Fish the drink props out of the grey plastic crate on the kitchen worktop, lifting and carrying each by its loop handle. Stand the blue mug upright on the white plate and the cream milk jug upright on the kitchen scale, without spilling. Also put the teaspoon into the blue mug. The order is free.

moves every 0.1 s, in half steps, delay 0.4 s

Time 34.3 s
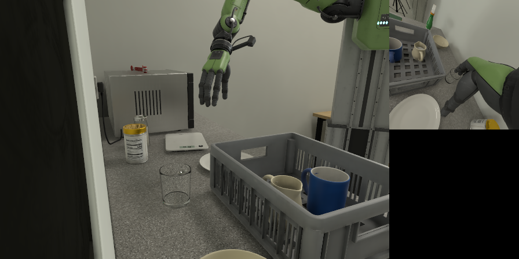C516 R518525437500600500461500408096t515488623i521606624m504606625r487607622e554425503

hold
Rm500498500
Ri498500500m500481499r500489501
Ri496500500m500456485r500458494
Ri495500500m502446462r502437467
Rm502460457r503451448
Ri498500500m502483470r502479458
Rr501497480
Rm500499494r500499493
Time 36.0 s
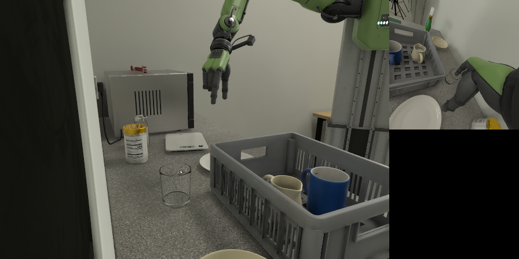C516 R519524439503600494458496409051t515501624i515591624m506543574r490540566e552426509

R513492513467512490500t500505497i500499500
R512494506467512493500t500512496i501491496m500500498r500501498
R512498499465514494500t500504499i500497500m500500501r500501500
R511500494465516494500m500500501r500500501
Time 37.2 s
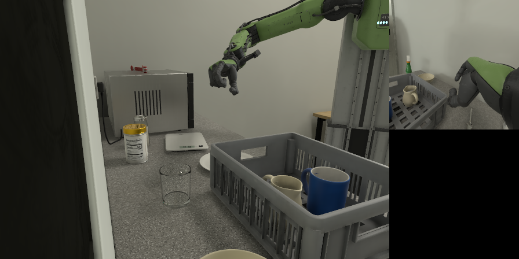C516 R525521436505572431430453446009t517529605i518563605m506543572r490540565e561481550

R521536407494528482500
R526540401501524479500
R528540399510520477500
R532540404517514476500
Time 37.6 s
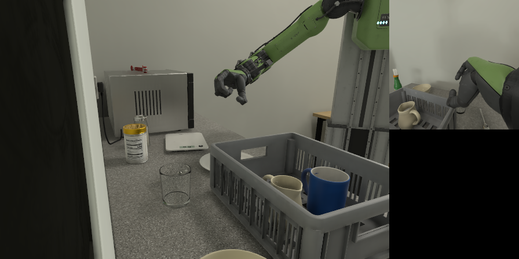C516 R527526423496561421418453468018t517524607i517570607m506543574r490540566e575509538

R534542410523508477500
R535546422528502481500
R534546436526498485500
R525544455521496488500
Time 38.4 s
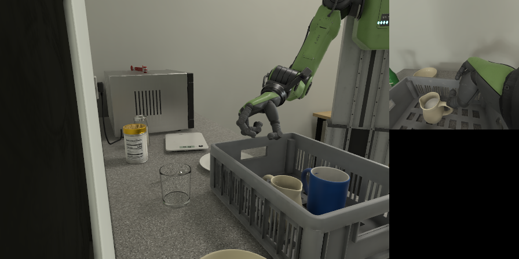C516 R540544389503579438405484474018t517524607i517570607m506543574r490540566e595521491

R500500500
hold
R500514500
R503534500500500497500
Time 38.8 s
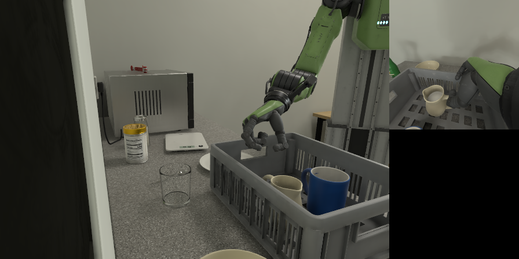C516 R541548387505581441405486472018t517524607i517570607m506543574r490540566e596521488

R505550496
R504556489500498497500
R505550483500498497500
R506538478502498496500
R502526480
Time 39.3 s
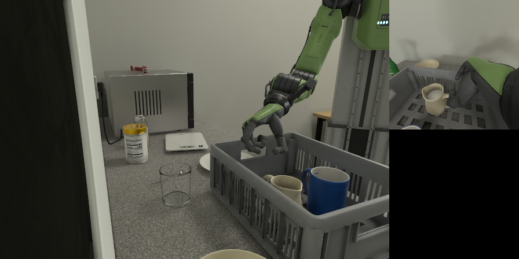C516 R542554387507581441405487471018t517524607i517570607m506543574r490540566e597521488

R502518486502498499500
R502512493
hold
hold
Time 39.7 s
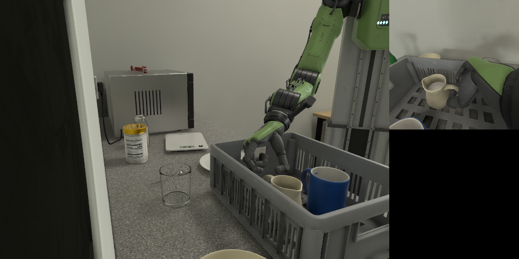C516 R543563383509581442405489470018t517524607i517570607m506543574r490540566e598519482

hold
hold
R500502500t500505500i500496501
R500504500
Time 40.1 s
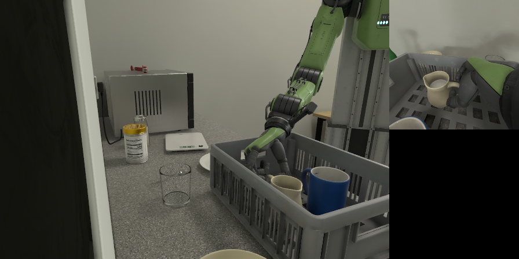C516 R543564382510581443405490469018t517524607i517570607m506543574r490540566e598518481

Ri500495500
R500502500i501494500
Rt501501500i501494500
R500502500t501502500i501495500
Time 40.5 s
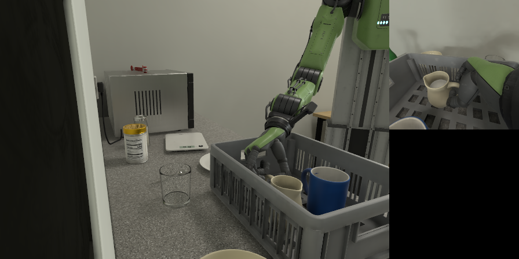C516 R543565382510581443405490469014t517526607i517568608m506543574r490540566e598518481

Rt500503500i500494500
Rt500504500i501494500
Rt500504500i501494500
Rt500499499i500499499
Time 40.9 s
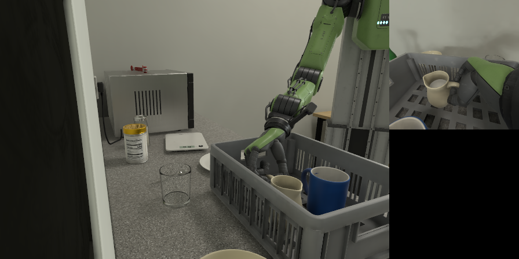C516 R543565382510581443405490469008t518529607i518561608m506543574r490540566e598518481

Rt500505496i501494495m500500499r500500499
Rt501512493i502488492m500500497r500500497
Rt501517491i503485490m500500497
Rm500500497r500500497
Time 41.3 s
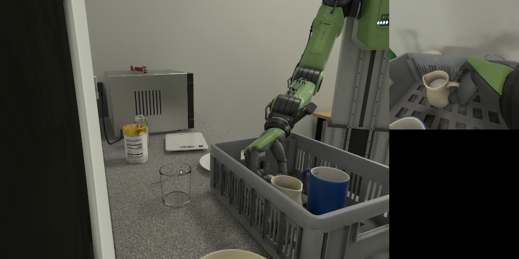C516 R543565382510581443405490469003t518532607i519556609m506543574r490540566e598518481

Rt502516492i502484490m500500497r500500497
Rm500500497
Rt502511495i502488494m500500497r500500497
Rt502509496i501492496m500500497
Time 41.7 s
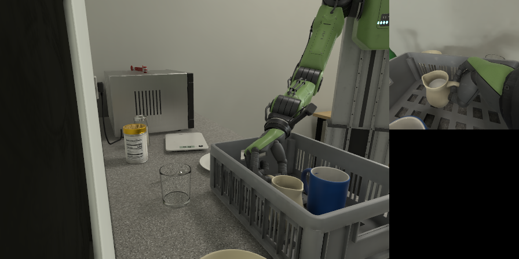C516 R543565382510581443405490469000t517534605i520555607m506543571r490540563e598518481

R502496499t503511494i502492495m500500497r500501497
R502494499m500501497
Rt502512494i502490495r500501498
Rt501511495r500501498
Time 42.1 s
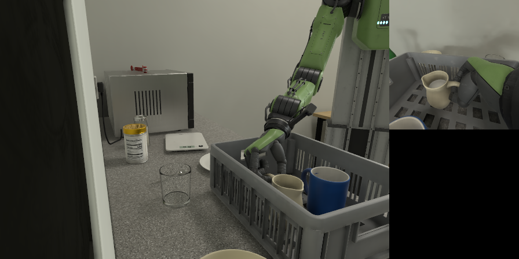C516 R543565382510581443405490469000t517535606i519552607m506544566r490541560e598518481

Rr500501499
Rt501511494i502491494r500501499
Rt496508505i501494500r500498503
Rt495507506i500507505
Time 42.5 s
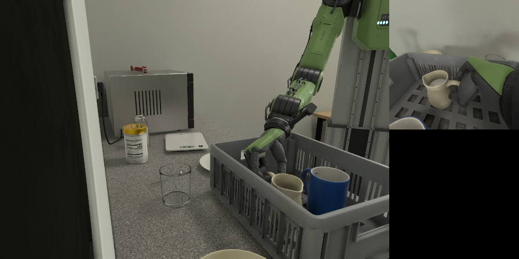C516 R543565382510581443405490469000t518538605i520549606m506545562r490542556e598518481

Rt496506506i501508505r500498503
Rt494488509i499508505r500497502
Rt493481508r500497502
Rt490472506i500503503r500497502
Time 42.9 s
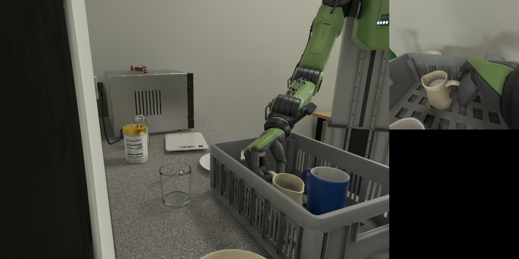C516 R543564382510581443405490469000t515540609i521550609m506545562r490541557e598518481

Rt490474503i500503503r500497502
Rt497493503i500503503r501497502
Rt503505502i500503503
Rt505508502i500503503
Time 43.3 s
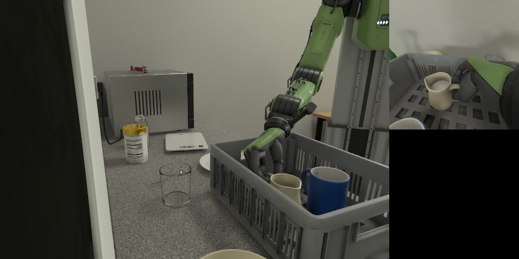C516 R543564382510581443405490469012t506525620i521559615m506545563r490537561e598518481

Rt504505501i500503503r500500501
Ri500504502
Ri500504502
Ri500504502
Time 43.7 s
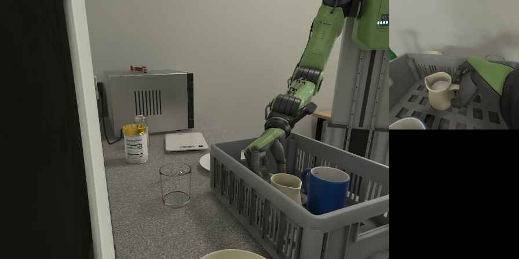C516 R543565382510581443405490469021t503518623i521563619m506545563r491534563e598518481

Ri500503502
R500502500i500503502
Ri500504502
hold
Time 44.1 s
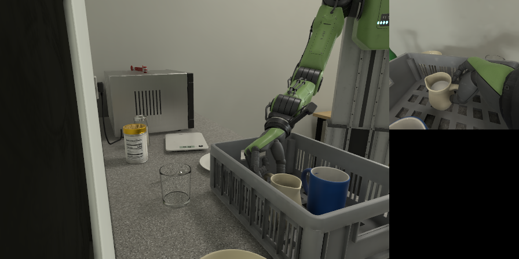C516 R543565382510581443405490469021t506521624i521568622m506545563r491534564e598518481

hold
R501492507
R501486514
R499480521500502503500
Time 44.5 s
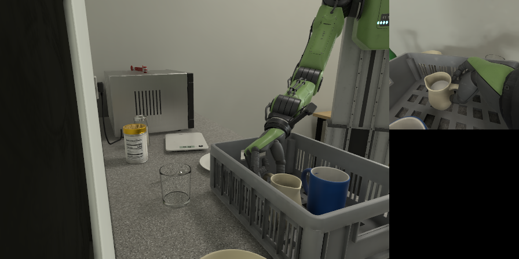C516 R543565382510581443405490469023t506521624i521573625m506545563r491534564e598518481

R498478524
R497476522500502503500
R499480518498502501500
R500488510
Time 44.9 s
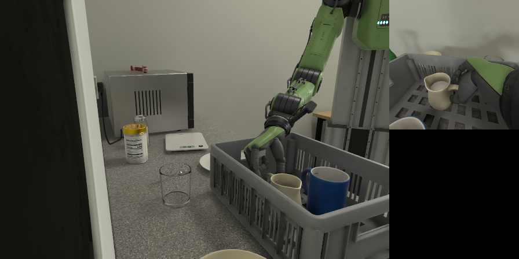C516 R543563384509581443405489470023t506521624i521573625m506545563r491534564e598520484

hold
hold
hold
hold
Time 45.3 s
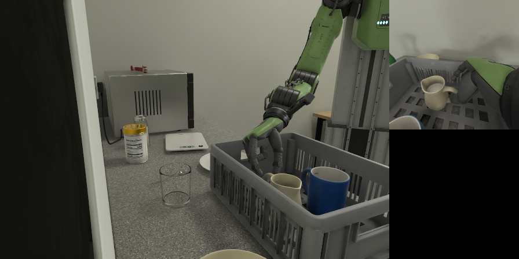C516 R542559388507581442405488471023t506521624i521573625m506545563r491534564e598522489

Rt504493499i496510496m500499512r499506502
Rt508493494i495504482
Rt508496486
Rt505499485i499496489r500501501
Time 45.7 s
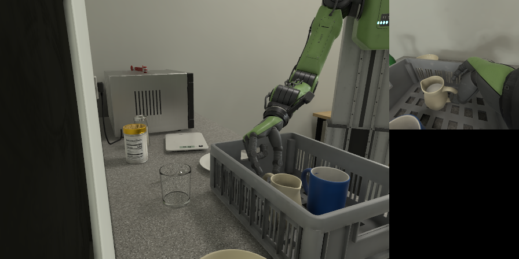C516 R542558388507581442405488471023t506521624i521573625m506545563r491534564e598522489

Rt503504489i501494497
Rt502508495
Rt500500499i500498499
Rt500505498i501492498m500500498r500500498
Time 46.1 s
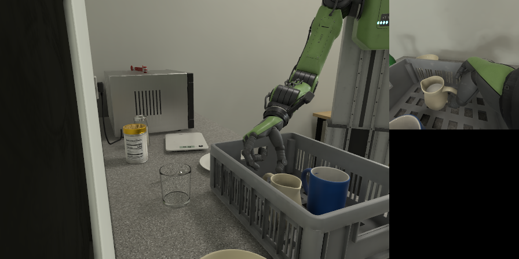C516 R543558388507581442405488471029t514516614i516576609m506544574r490540566e598522489

Rt500502500i500499501m500499500r500500501
Rt501503500i500501501r500500501
Rm500500501r500500501
hold
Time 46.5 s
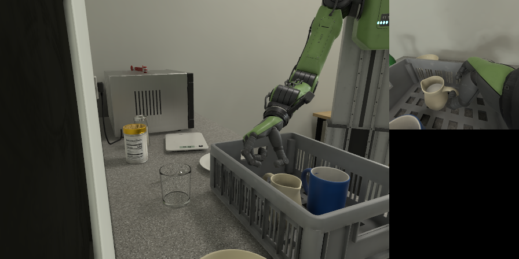C516 R543558388507581442405488471022t516520607i517571607m506544574r490540566e598522489

hold
R503502498500502497500
R507508492503502495500
R506518485503500495500
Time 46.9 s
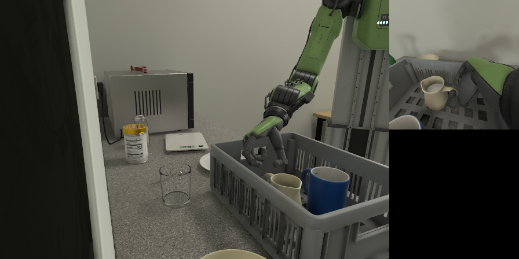C516 R543558388507581442405488471018t517523607i517570608m506543574r490540566e598522489

R504524482502500496500
R503522485500500497500
R501516489
hold
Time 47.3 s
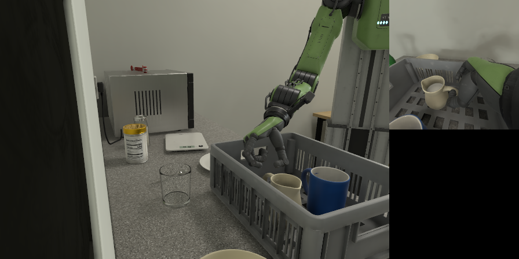C516 R543559387509581443405490472018t517523607i517570608m506543574r490540566e598521486

R502502499500500500500
hold
hold
R500502500t500504500i500496500
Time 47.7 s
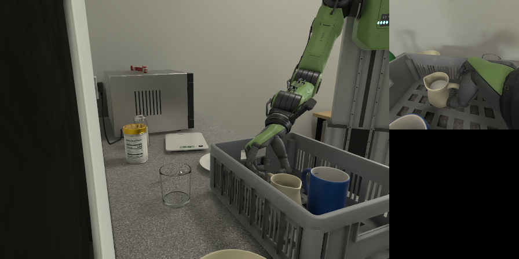C516 R544564384511581443405492471018t517523607i517570608m506543574r490540566e599520483

R500504500t500505500i500495500
R500504500i500495500
Ri501495500
Ri501495500
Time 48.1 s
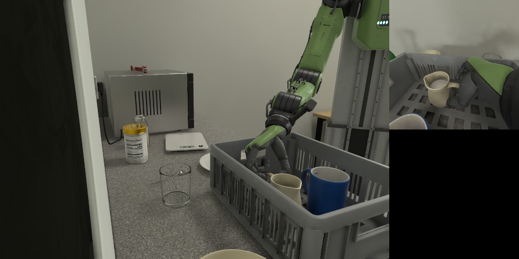C516 R544564384511581443405492471018t517524607i517570608m506543574r490540566e599520483

Rt501502500i501495500
Rt500503500i500495500
Rt500504500i500495500
Rt500504500i500495500
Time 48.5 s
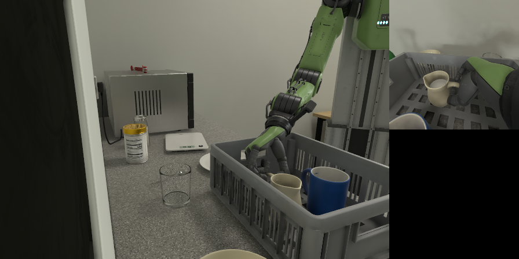C516 R544564384511581443405492471010t517529607i518564608m506543574r490540566e599519483

Rt500504500i501495500
Rt501502498i501497498
Rt501508495i502491494m500500497r500500497
Rt502514491i503486490
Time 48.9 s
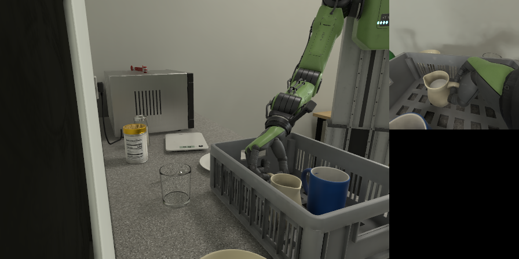C516 R544564384511581443405492471003t517532607i518557608m506543574r490540566e599519483

Rt502515491i503486490m500500497r500500497
Rt502515493i503486492m500500497r500500497
Rt501510496i502490495m500500497r500500497
Rt501507497i501492497m500500497r500500497
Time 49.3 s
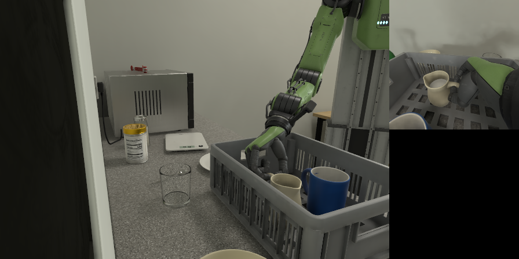C516 R544565384511581443405492471002t518533606i519556608m506544573r490540565e599520483

Rm500500497r500501497
Rr500500506
Rr500500506
hold
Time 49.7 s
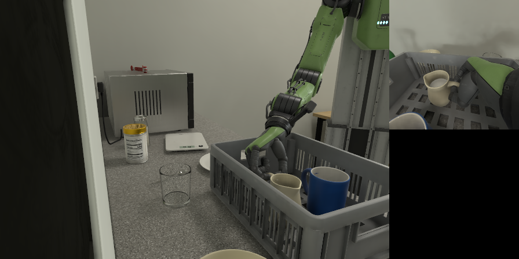C516 R544565384511581443405492471001t517534606i519556608m506544568r490540560e599520483

Rr500498503
Rr500498503
Rr500498503
Rr500498503
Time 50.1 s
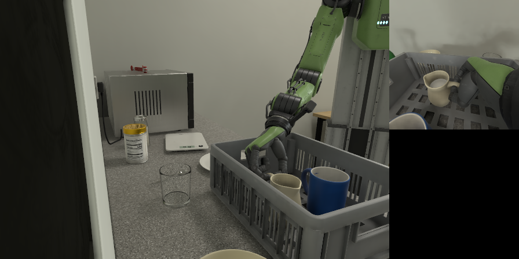C516 R544564384511581443405492471001t517534606i518556608m507544566r490540565e599520483

hold
hold
hold
Rr500498503
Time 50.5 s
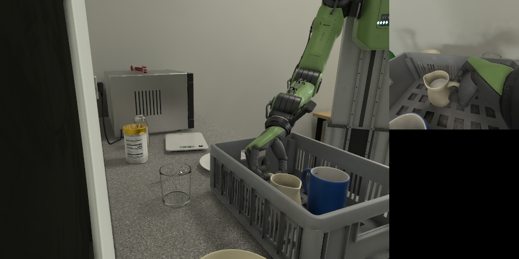C516 R544565384511581443405492471001t517534606i518556608m507544566r490538568e599520483

hold
Rr500498503
Rr501499503
Rr501499503
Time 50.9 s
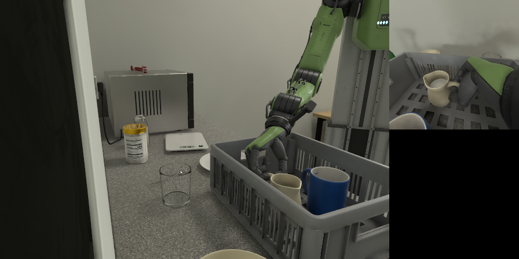C516 R544565384511581443405492471001t517534606i518556608m507544566r490537570e599520483

Rr500499503
hold
hold
hold
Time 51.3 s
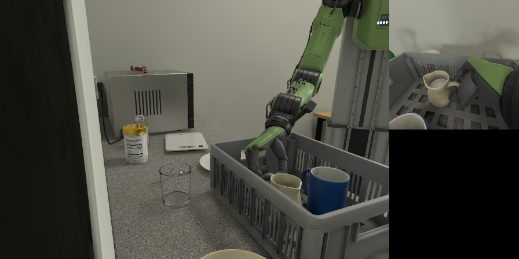C516 R544565384511581443405492471001t517534606i518556608m507544566r491534575e599520483

Rr500499503
hold
Rr500499503
Rr500499504
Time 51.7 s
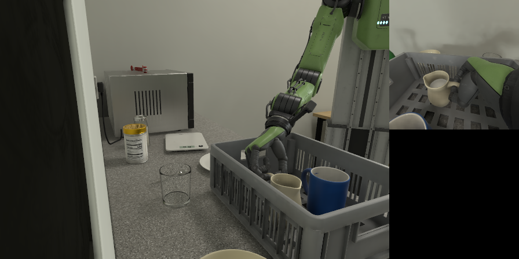C516 R544565384511581443405492471001t517534606i518556608m507544566r490533577e599520483

hold
Rr501499504
hold
hold
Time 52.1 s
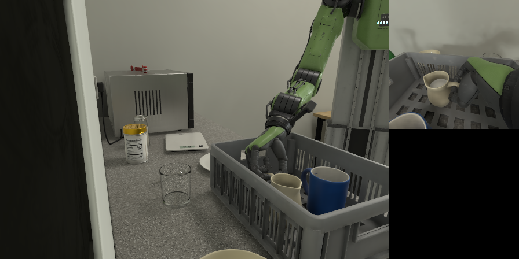C516 R544565384511581443405492471001t517534606i518556608m507544566r490532581e599520483

Rr500501505
Rr499501505
Rr499502506
R500500500500500500500r499503506
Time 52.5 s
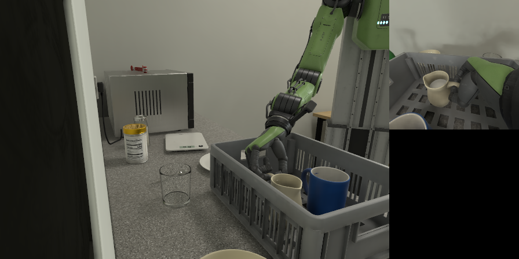C516 R544565384511581443405492471001t517534607i518556609m507544566r491530585e599519483

hold
R502494499r499504503
R502490499
R502484499
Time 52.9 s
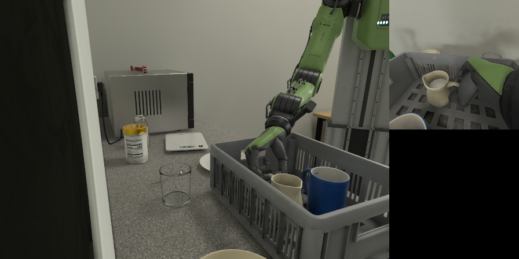C516 R544565384511582443405492471001t517534607i518556609m507544566r491530588e598519483

R503480500
R503478500
R503482500
R503486500
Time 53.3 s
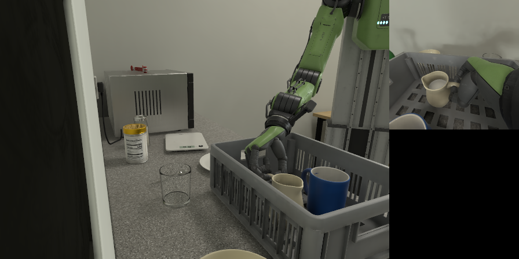C516 R544564384511582444405493471002t516534607i518556609m507544566r490532588e598519483

Rr502496495
Rr503495494
Rr503495494
R501500502r501499499
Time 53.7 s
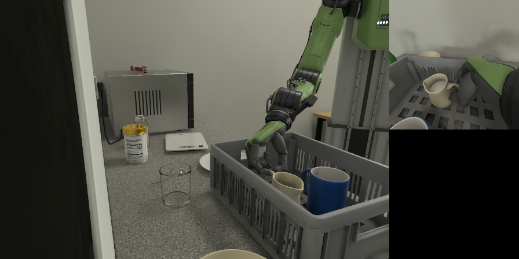C516 R544560384510582443405492471001t517534607i518556610m507544566r490534590e598520484

R501504502r499502502
R500508500
R500514500
R502514499
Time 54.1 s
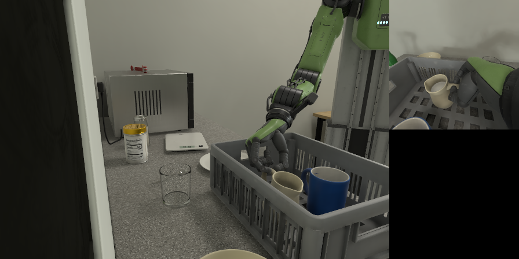C516 R544560384510582443405492471001t518534607i518556610m507544566r493528584e598520484

R502512499
R500510500
hold
hold
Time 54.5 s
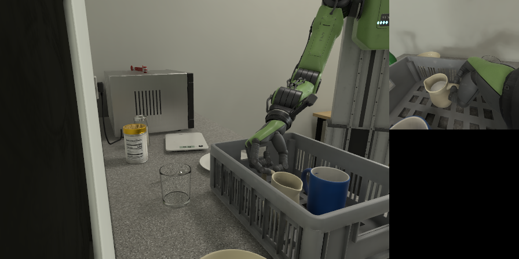C516 R544562384510581443405492471001t518534606i518556609m507544566r491531587e598520484

hold
R502502499t500504498i501496497
Rt499500500i500499500
Rt500498500i500501500
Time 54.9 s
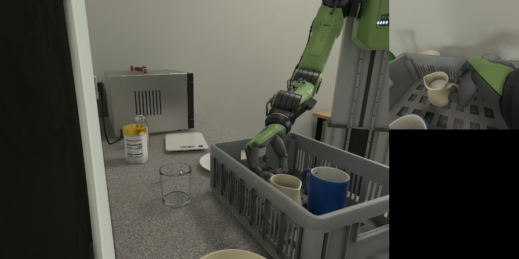C516 R544563384511582443405492471001t518534606i518556609m507544566r491531587e599520484

R500502500t500497500i500503500
Rt500495501i499504500
Rt500493500i499510499m500500502r500501496
Rt499494501i499510499m500500505r499504488
